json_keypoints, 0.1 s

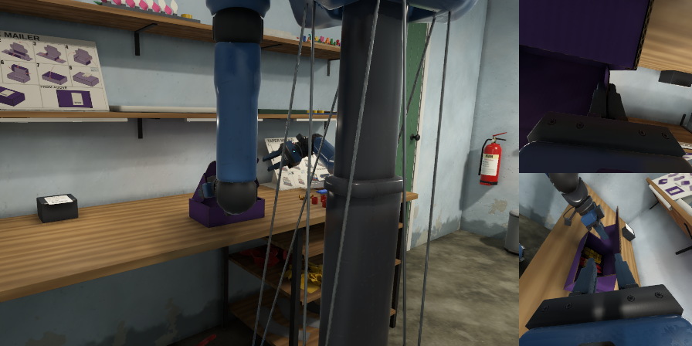R 505 -132 217, 14 93 -34, 61 19 77, 34. L 550 118 116, 94 10 -32, -12 99 -2, 7. Base. Camera -677 590 424, 85 -49 -17, -50 -87 2
{"right": {"points": [488.0, -244.0, 257.7, 488.5, -137.4, 196.3, 521.3, -127.2, 238.0]}, "left": {"points": [436.9, 105.7, 153.6, 548.5, 131.4, 115.3, 551.6, 104.7, 115.9]}, "base": [0.0, 0.0, 0.000]}

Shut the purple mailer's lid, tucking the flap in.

{"right": {"points": [515.7, -228.9, 247.6, 512.0, -114.0, 207.5, 541.2, -110.3, 236.5]}, "left": {"points": [437.7, 106.1, 153.3, 549.3, 131.5, 114.7, 552.3, 105.2, 115.3]}, "base": [0.2, 0.0, 0.000]}
